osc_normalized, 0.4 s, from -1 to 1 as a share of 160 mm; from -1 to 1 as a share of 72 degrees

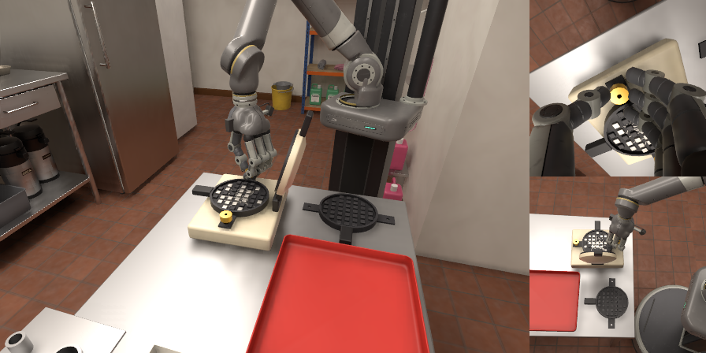R 527 -109 88, 1 5 -100, 13 99 5, 23, tips 0 -22 175, 30 19 177, 0 24 178, -30 20 177. Base. Camera 1097 369 497, -69 -51 -51, -60 80 0

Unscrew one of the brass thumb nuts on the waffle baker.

[0.013, 0.001, -0.002, 0.001, -0.001, 0.601, 0.89, 0.000, 0.000, 0.000, 0.000, 0.000, 0.000, 0.000, 0.000, 0.000, 0.000, 0.000, 0.000, 0.000, 0.000, 0.000]
